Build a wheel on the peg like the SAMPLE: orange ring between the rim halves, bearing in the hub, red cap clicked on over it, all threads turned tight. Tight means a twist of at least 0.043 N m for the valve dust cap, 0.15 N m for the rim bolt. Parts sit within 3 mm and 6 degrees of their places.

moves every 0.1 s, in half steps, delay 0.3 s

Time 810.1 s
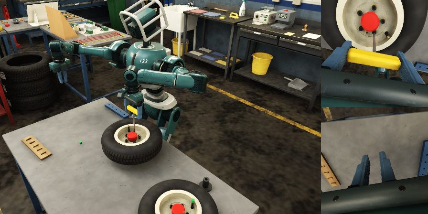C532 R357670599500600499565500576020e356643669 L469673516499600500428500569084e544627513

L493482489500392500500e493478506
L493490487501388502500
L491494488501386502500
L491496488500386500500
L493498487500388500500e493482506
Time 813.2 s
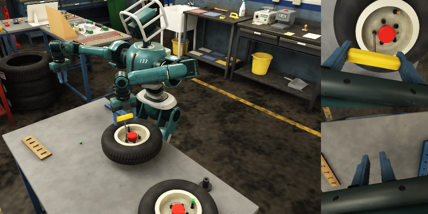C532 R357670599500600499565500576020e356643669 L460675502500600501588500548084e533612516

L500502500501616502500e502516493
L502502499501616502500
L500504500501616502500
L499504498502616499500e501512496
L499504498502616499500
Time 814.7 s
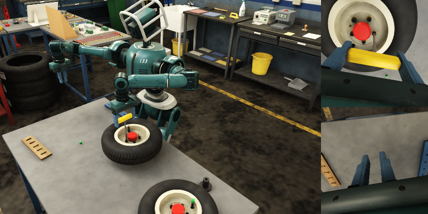C532 R357670599500600499565501576020e356643669 L460676502501600500420500440084e534624511

L500504500502616499500
L500504500500616500500
L500504500500616500500
L500502500500608500500e499506498
L500500500
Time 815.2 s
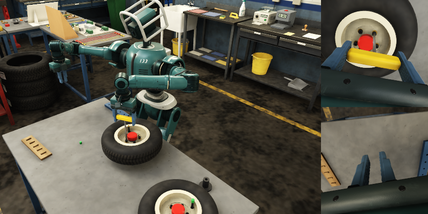C532 R357670599500600499565501576020e356643669 L460676502500600499410500543084e534626511

L500494500500508500500
L500488500500492500500
L500484500500488500500
L500488500499450498500
L500492500499408498500
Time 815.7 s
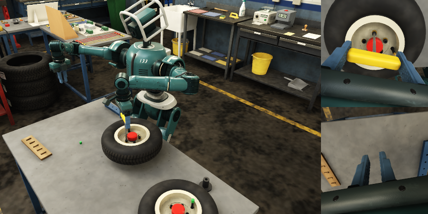C532 R357670599500600499565500576020e356643669 L459676502499600500457499590084e535628510

L500496500500388500500e499486504
L502498499500384500500
L502500499500382500500
L500500500500384500500e497488503
L500500500500384500500
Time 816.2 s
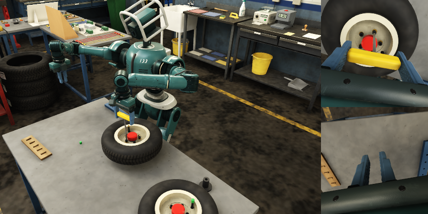C532 R357670599500600499565500576020e356643669 L459673502500600500414500551084e534626511

L500500500500384500500
L500500500500384500500e499486504
L500500500500384500500
L501498502500384500500
L502500501500384500500e500486506
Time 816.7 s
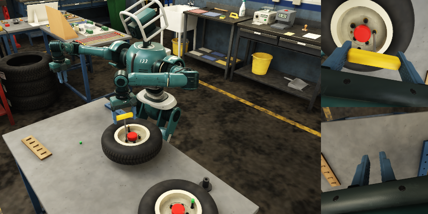C532 R357670599500600499565501576020e356643669 L460673502500600500416500446084e534623512

L501500502499384498500
L501498502499384498500
L500498500500384500500e500484506
L500500500500384500500
L498500501500384500500
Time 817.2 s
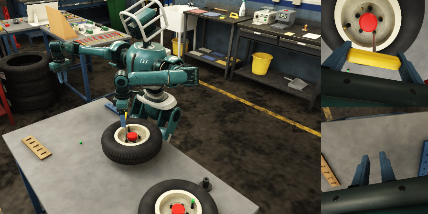C532 R357670599500600499565500576020e356644669 L460673502501600501510501400084e534619513

L499500502500384500500e498482507
L500500500499384498500
L500500500499384498500
L498500501500384500500
L498498501500384500500
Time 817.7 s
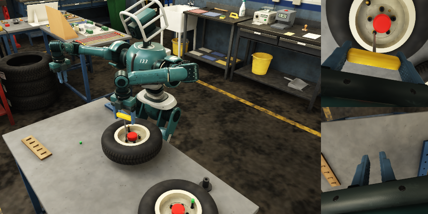C532 R357670599500600499565500576020e356643669 L460673502500600501593501463084e534615515

L500498500500384500500
L500500500500390500500e499494502
L500500500499432498500
L499500498500476500500
hold
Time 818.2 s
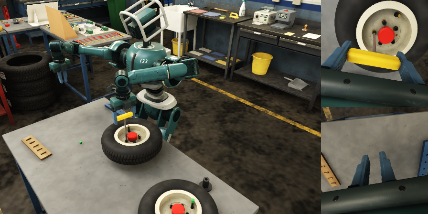C532 R357670599500600499565500576020e356643669 L459673502499600501575500566084e534611517

L500500500500500500500
hold
L501506502
L501510502500502500500
L502514499
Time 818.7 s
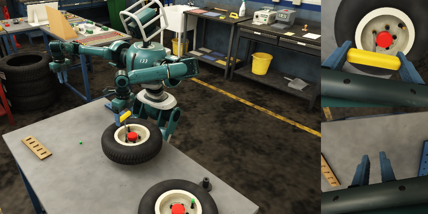C532 R357670599500600499565501576020e356643669 L459673502499600501552500586084e533611517

L502514499500510500500
L500508500500552500500
L501502502499594498500
L502502499500614500500
L502502499502618499500e502516493
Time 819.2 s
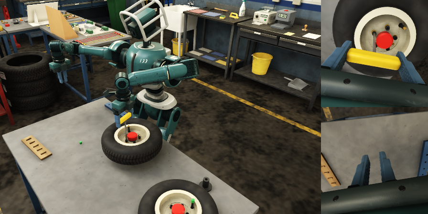C532 R357670599500600499565500576020e356643669 L460676502499600501555500584084e534612516

L502502499502618499500
L502502499500618500500
L502502499500618500500
L502502499500618500500e499510496
L502502499500616500500
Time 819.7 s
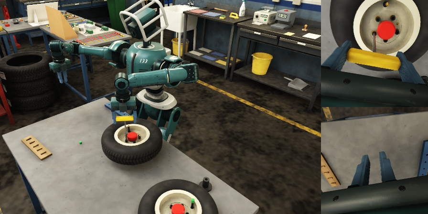C532 R357670599500600499565501576020e356643669 L460676502500600501600500498084e534617514

L500502500500616500500
L499502498502618499500
L499502498502618499500e499510496
L500502500500618500500
L500502500500618500500
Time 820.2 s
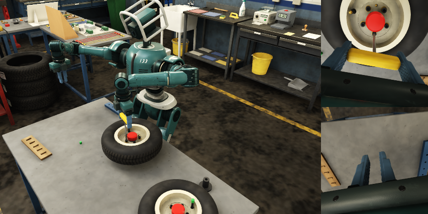C532 R357670599500600499565501576020e356643669 L460676502501600500543500410084e534621513

L499502498502618499500e499512496
L499502498502618499500
L500502500502618499500
L500502500500618500500e499508498
L500502500500618500500
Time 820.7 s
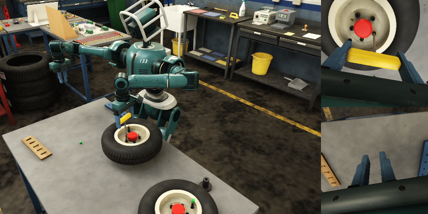C532 R357670599500600499565501576020e356643669 L460676502501600500438500422084e534624511

L500502500502618499500
L500502500501618498500e497508497
L501502502499616498500
L501502502500618500500
L500502500502608499500
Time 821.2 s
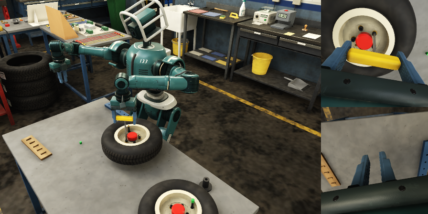C532 R357670599500600499565501576020e356644669 L460676502500600499402500521084e534627511

L500498500501560498500e494498500
L500494500499508498500
L501488502499492498500
L502484501500486500500
L502486499500450500500
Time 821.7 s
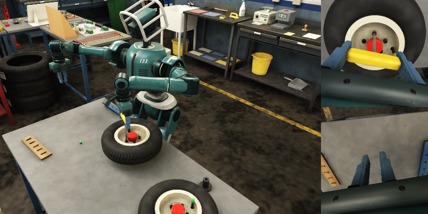C532 R357670599500600499565500576020e356643669 L459676502499600500458500591084e534629510

L499492498500408500500
L500496500500388500500e499486504
L500498500500384500500
L500498500500384500500
L500500500500384500500e499488502
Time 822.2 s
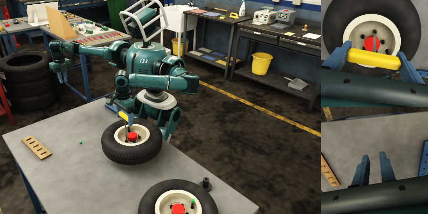C532 R357670599500600499565501576020e356643669 L460673502500600500426500568084e534627510

L500500500500384500500
L500500500498384501500
L502500499498384501500e499486504
L502500501500384500500
L501500502500384500500
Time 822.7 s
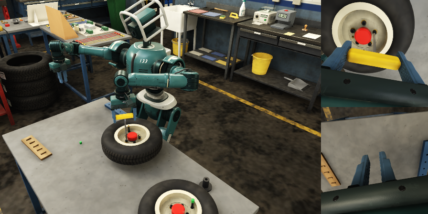C532 R357670599500600499565501576020e356643669 L460673502500600500406500466084e534624511

L500500500500384500500e497486505
L500498500500382500500
L501498502500382500500
L501500502500384500500e500486506
L498500501500384500500
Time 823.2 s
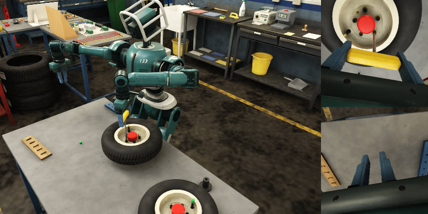C532 R357670599500600499565500576020e356643669 L460674502501600500488500401084e534621512

L498498501500384500500
L500500500499384498500e498482507
L500500500499384498500
L498498501500384500500
L498500501500382500500
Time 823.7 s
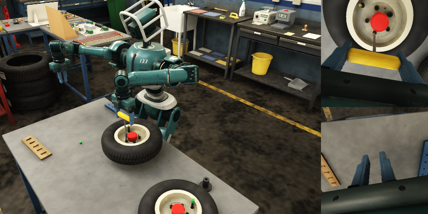C532 R357670599500600499565501576020e356644669 L460673502500600501583500444084e534618514

L500500500500384500500e499478511
L500500500499384498500
L500498500499390498500
L500500500500432500500
L500500500
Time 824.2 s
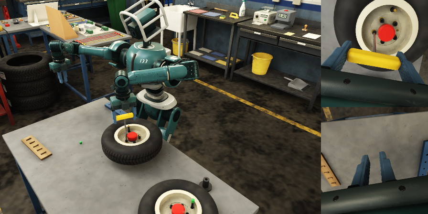C532 R357670599500600499565500576020e356643669 L460673502500600501588500548084e534613516

L500500500500496500500
hold
hold
L500506500
L500512500500502500500
